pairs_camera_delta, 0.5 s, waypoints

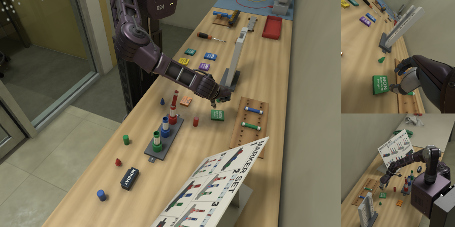R 196 -45 875, 16 63 76, 71 -61 36, 32, tips 12 17 105, 20 62 105, 5 61 105, -8 33 56, -18 33 50. Base. Camera 695, 2 -69 -73

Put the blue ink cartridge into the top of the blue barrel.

position x=-2 y=+32 z=-8 rotation rx=+1.6 ry=-6.2 rz=+6.9 grip=-1 thumb thumb_x=+0 thumb_y=+0 thumb_z=+0 index index_x=+0 index_y=+0 index_z=+0 middle middle_x=+0 middle_y=+0 middle_z=+0 ring ring_x=+0 ring_y=+0 ring_z=+0 little little_x=-1 little_y=+0 little_z=+0 | base forward=+0 left=+0 turn_left=+0.0
